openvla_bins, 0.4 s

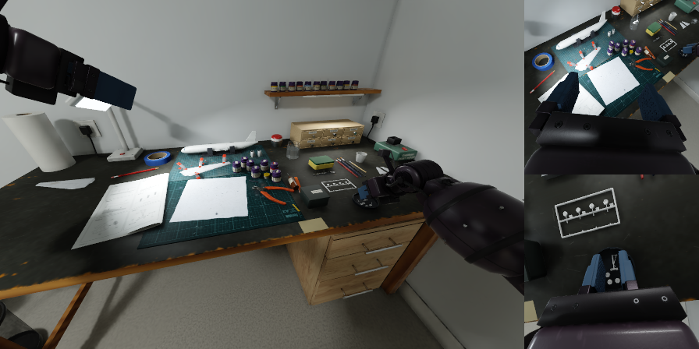R 345 60 572, -10 32 94, 99 -8 13, 24. L -262 -145 296, 39 2 92, 85 38 -37, 94. Camera 387, 0 -85 -52

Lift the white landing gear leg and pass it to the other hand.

128 135 132 128 128 128 66 128 128 128 128 128 128 255
